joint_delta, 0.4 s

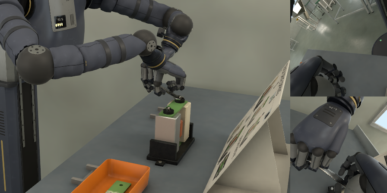R joints 67 31 -76 102 76 -53 4, 495 29 136, -7 13 -99, 43 90 9, 8, tips 17 32 106, 18 65 108, 6 44 74, -10 41 66, -21 39 60. L joints 64 42 -71 109 101 -73 -64, 421 76 132, 12 -6 -99, 51 86 1, 2, tips 15 -35 125, 23 -58 125, 6 -46 120, -10 -40 66, -22 -39 60. Torso joints 722. Base. Camera 1102 -1196 585, -46 83 -32, 87 50 3

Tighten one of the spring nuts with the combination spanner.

R500502503493534496450502t501498501i500500500m500500500r500500500l500501499 L494505501530472536574502t500500500i500500500m502495502l500500500 B500500500
